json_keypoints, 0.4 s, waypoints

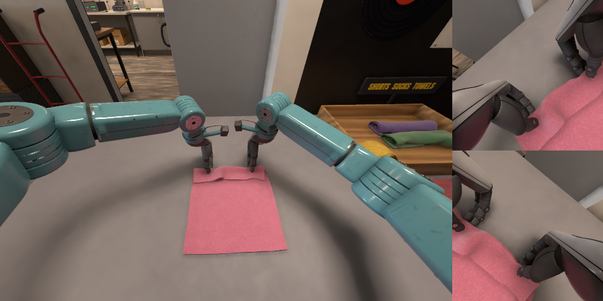R 585 -86 839, -47 9 -88, 88 1 -47, 0, tips 15 35 125, 21 50 126, 5 50 126. L 579 59 840, -39 -10 -91, -92 -1 40, 11, tips 15 -33 124, 22 -59 126, 4 -59 125. Base. Head 0 43. Camera 186 0 1285, 73 0 -68, 0 -100 0
{"right": {"points": [641.6, -96.8, 944.6, 576.3, -86.4, 844.0, 593.9, -86.2, 834.5], "thumb": [15.1, 35.2, 125.3], "index": [21.4, 50.3, 125.6], "middle": [5.2, 50.0, 126.4]}, "left": {"points": [626.3, 71.5, 949.6, 565.0, 59.2, 846.0, 593.6, 59.7, 833.7], "thumb": [15.4, -33.0, 124.2], "index": [21.5, -59.2, 125.6], "middle": [4.2, -59.1, 125.2]}, "base": [0.0, 0.0, 0.000], "head": [0.000, 0.749]}

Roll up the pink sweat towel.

{"right": {"points": [641.5, -96.7, 944.5, 576.2, -86.3, 843.9, 593.8, -86.2, 834.4], "thumb": [19.6, 72.0, 107.6], "index": [18.5, 28.3, 114.5], "middle": [5.0, 36.3, 118.2]}, "left": {"points": [633.9, 71.3, 944.7, 568.6, 59.0, 844.3, 586.4, 59.3, 834.7], "thumb": [15.5, -38.8, 124.4], "index": [20.6, -49.9, 125.8], "middle": [4.2, -51.3, 125.4]}}
